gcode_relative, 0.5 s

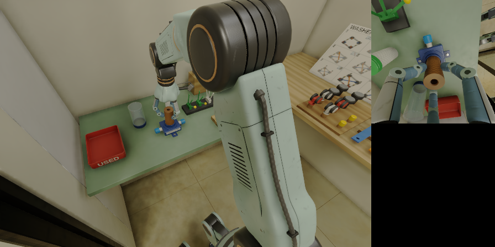R 476 -130 93, 0 0 -100, -52 85 1, 34, tips 0 -23 147, 22 13 147, -23 13 147. Camera 42 158 583, 51 -45 -73, -66 -75 0

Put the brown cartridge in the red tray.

G91 G1 X0.2 Y-0.1 Z20.3 A0.0 B0.0 C0.0 S16.9
M100 (thumb) 0.0 10.4 -4.4
M100 (index) -13.5 -7.4 -6.2
M100 (middle) 12.9 -7.8 -6.0
